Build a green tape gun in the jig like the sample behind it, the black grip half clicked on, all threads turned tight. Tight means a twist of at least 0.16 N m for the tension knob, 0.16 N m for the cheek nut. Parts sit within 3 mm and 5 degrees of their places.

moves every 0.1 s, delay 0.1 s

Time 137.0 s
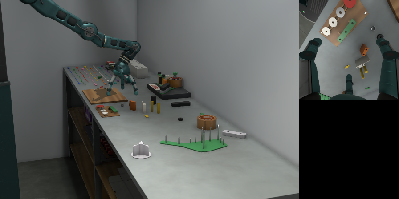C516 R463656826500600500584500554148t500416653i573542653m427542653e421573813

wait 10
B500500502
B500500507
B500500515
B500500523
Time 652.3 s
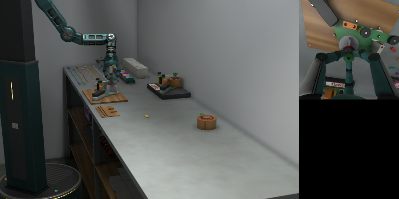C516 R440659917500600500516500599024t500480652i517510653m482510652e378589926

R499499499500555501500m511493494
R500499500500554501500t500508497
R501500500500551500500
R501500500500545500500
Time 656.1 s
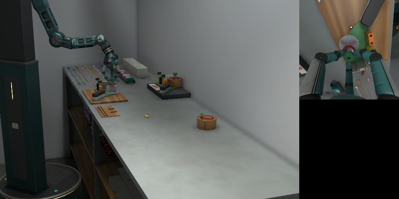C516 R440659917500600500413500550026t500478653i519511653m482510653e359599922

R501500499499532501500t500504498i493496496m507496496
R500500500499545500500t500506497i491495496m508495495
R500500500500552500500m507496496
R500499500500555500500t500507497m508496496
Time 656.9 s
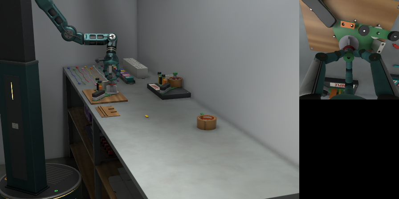C516 R440659917500600500525500597024t500479652i517510652m483510652e382587926

R499500500500555501500
R499500500500550500500
R500500500500543500500
R499500501500528500500t500507497i493495496m508495496
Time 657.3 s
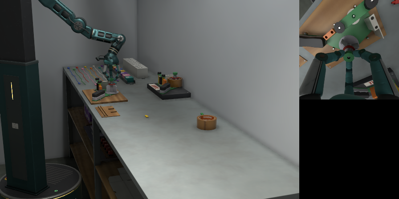C516 R440660917500600500584500554024t500479652i517510652m483510652e396573923

R499500501500512500500t500506498i494496497m507496497
R499500500i494496497
hold
Rt500505498i495496498m506496497
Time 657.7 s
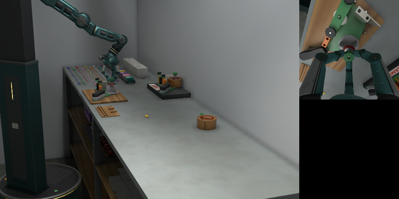C516 R440660917500600500592500538024t500479652i518510652m483510652e398571922

Rt500502499i498498499m502498499
R499500500500499501500t500499500i501500500m499500500
R499500500500487500500t500499500
R499499500500471500500t500498500i501501500m499501500
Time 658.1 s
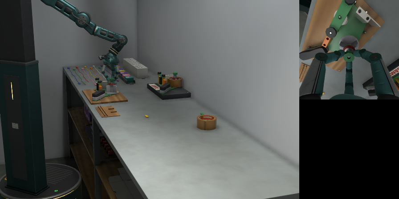C516 R440660917500600500590500544027t500477653i519511652m482510653e398572923

R498499500500458500500
R499499500500450500500m499501500
R499500499500446500500
R500500499500445500500
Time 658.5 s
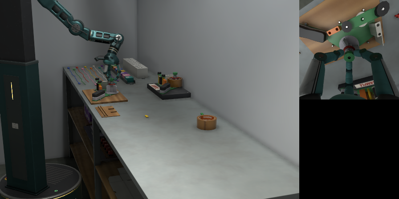C516 R440659917499600500542500591030t500476652i520511652m480511653e384585926

R501500500500444499500
R501500500500444499500
R500500500500445499500
R500500500500445500500
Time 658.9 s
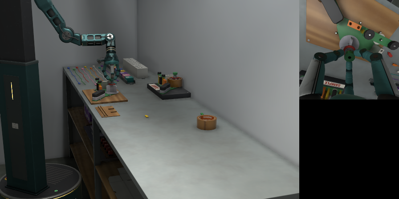C516 R440659917499600500464499593030t500476652i520512652m480511653e369595925

R500500500500448500500
R499500500500453499500
R499501500500469499500
Rm499501500
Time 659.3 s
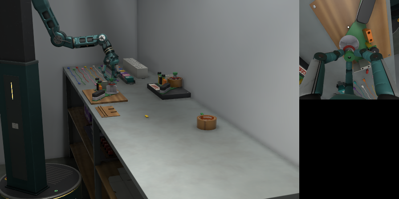C516 R440659917500600500415500553030t500476652i520512652m480511653e360599922

R500500500500498500500
hold
Rt500502500i499499500m502499500
Rt500505500i496498500m505497500
R499501500
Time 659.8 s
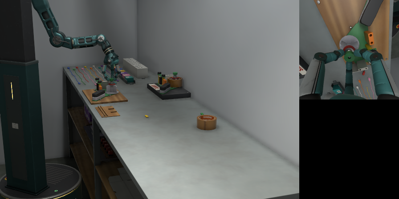C516 R440659917500600500414500551028t500478652i519511653m481511653e359599922

Rt500505500i500500499m501500499
R499501500500501500500t500502499i496498498m505497498
R500501500500513500500t500505497i492495496m509495495
R500500500500529501500t500508496i488493495m513492494
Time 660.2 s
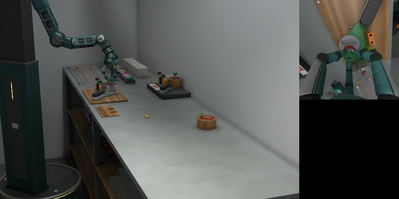C516 R440659917500600500418500557025t500480652i518511652m482511653e360599922

R500500499500543501500
R500499499500551500500
R499499499499554500500
R499499500499555500500
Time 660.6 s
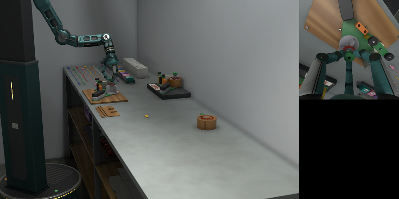C516 R440659917500600500473500596024t500480652i518510652m482510653e370594925

R499500500500556500500
R499500500500556500500
R499499500500555501500
R499499500500555501500
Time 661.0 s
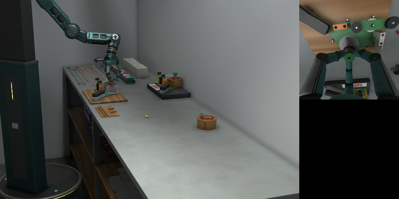C516 R440660917500600500550500586024t500480652i518510652m482510653e385584926

R499500500500550501500
R500500500500544500500
R500500500500532500500
R500500500500516500500
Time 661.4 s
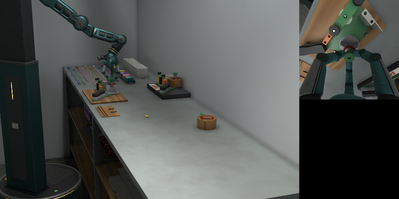C516 R440660917500600500591500540024t500480652i518510652m482510653e398572922

hold
hold
hold
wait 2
R501500500
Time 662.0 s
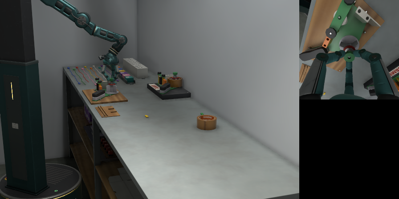C516 R440660917500600500593500537024t500480652i518510652m482510653e399570922

hold
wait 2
Rt500504499i495497498m506497498
R500500500500498500500t500501500i499500500m501500500
R499499500500484500500t500499500i501500500m499500500
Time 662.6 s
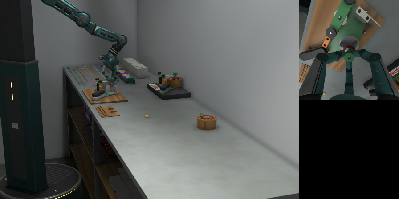C516 R440660917500600500593500537025t500480653i518510652m482510653e399570922

R499500500500468500500t500499500i501501500m499501500
R498500500500455500500t500498499i502501499m498501499
R499500500500448500500
R499500500500445500500t500498500
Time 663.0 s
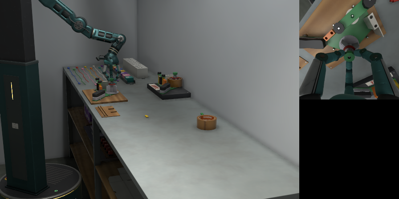C516 R440659917500600500564500577029t500478652i520512652m480511652e387583925

R500499500500444500500t500499500
R500500500500444500500
R500500500500444499500
R500500500500445499500
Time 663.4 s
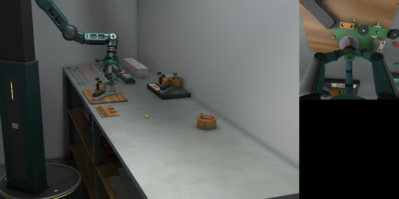C516 R440659917499600501489499599031t500477652i521512652m479512652e372594926

R500500500500446499500
R499500501500448500500
R499501501500455499500
R500500500500472499500t500499500
